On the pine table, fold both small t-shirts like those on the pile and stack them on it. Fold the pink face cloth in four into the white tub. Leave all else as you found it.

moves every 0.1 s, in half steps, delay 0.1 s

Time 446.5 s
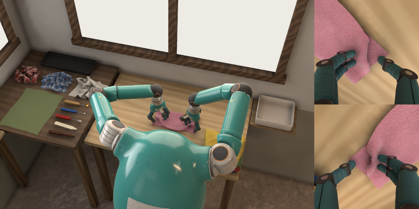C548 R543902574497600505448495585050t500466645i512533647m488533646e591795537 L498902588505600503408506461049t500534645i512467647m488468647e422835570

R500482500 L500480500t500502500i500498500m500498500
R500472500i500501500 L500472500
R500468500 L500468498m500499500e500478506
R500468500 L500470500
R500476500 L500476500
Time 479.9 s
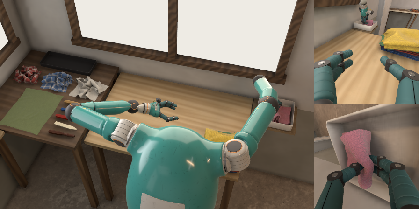C548 R660895597548587490418549530003t500490644i512510645m488511645e623816534 L519875577593534512512500401059t500539645i512462647m488462646e397834544

hold
hold
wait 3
Rt500515493i500488495m500488495
R498500502t500513494i500489496m500489496
R496498502t500509496i500493497m500492497
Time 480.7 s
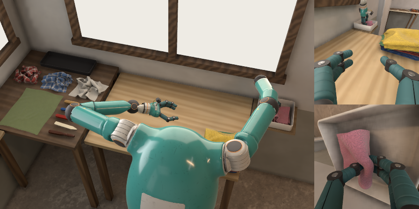C548 R659896597545589491416546530004t500490644i512511646m488511646e623816534 L519875577593534512512500401059t500539645i512462647m488462646e397834544

Rt500499500i500501500m500500499
R496498500t500492502i500507501m500507501
R496498500m500506501
R494496502t500488501i500510500m500511501
R494496502t500493500i500505500m500505500
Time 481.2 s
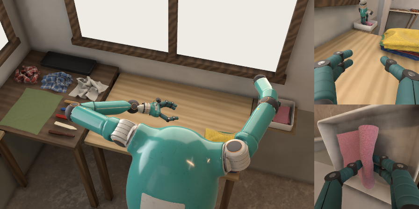C548 R658896597545589491416545530017t500483646i512517647m488517647e623816534 L519875577593534512512500401059t500539645i512462647m488462646e397834544

R490494504t500494500i500505500m500505500
R486490504t500498500
R480488506
R480488506t500499500i500502500m500502500e490486506
R480486506498498500500
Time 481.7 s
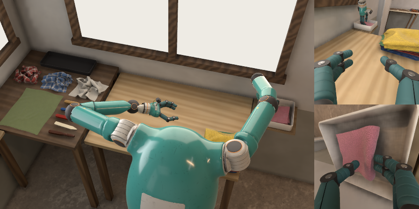C548 R655893599545589491416545530030t500476646i512523647m488523647e622814535 L519875577593534512512500401059t500539645i512462647m488462646e397834544

R484480506500498500500
R490470500504500502500
R496452494510500504500
R496438488512500506500
R496432486514498506500
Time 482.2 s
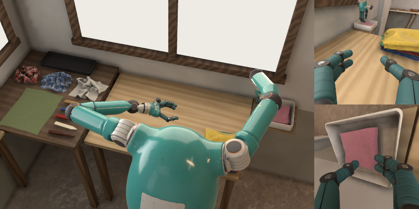C548 R651883598543590496415542532032t500475646i512524647m488524647e627804531 L519875577593534512512500401059t500539645i512462647m488462646e397834544

R496430488512498504500e532440460
R496432488512500504500t500499500i500501500m500501500e526446462
R496442488512500506500e524454462
R498454490512500504500e522468466
R498476494506498502500e514486478
